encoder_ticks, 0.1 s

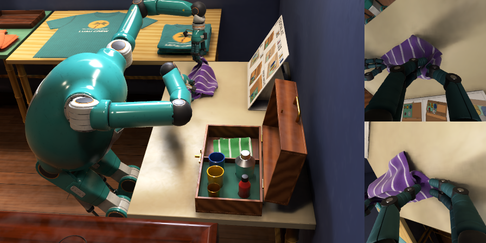R joints 118 20 -74 106 -123 69 55, 402 236 824, 29 53 -80, -38 -71 -60, 16, tips 0 -17 146, 12 16 147, -12 16 146. L joints 114 116 -77 107 -64 88 82, 422 436 901, 0 -17 -99, 44 88 -15, 0, tips 0 5 146, 12 -4 146, -12 -7 147. Torso joints 325. Base. Camera 640 -1384 1825, -14 81 -57, 99 13 -6
3388,2274,1201,3255,651,2831,2669,16,0,-17,146,12,16,147,-12,16,146,3343,3363,1173,3265,1320,3055,2984,0,0,5,146,12,-4,146,-12,-7,147,325,0,0,2048

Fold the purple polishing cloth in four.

3386,2273,1198,3253,651,2830,2667,22,0,-17,146,12,21,148,-12,22,148,3345,3371,1196,3279,1323,3076,3103,0,0,-22,129,12,15,136,-12,15,135,325,0,0,2048
